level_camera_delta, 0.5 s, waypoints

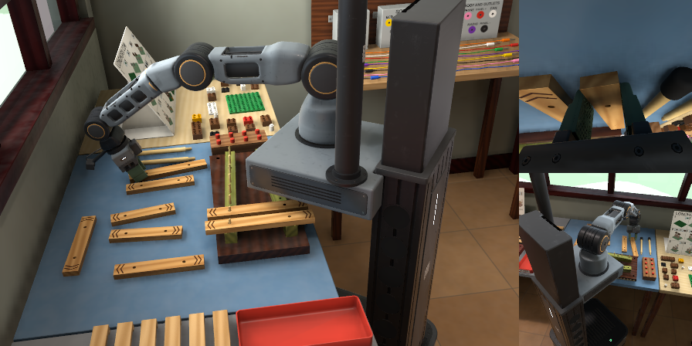R -389 784 1334, 39 91 12, -30 0 95, 35. Base. Camera 805, -3 52 86, 100 5 0

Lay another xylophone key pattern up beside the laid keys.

R501471500496500513465 B500500500
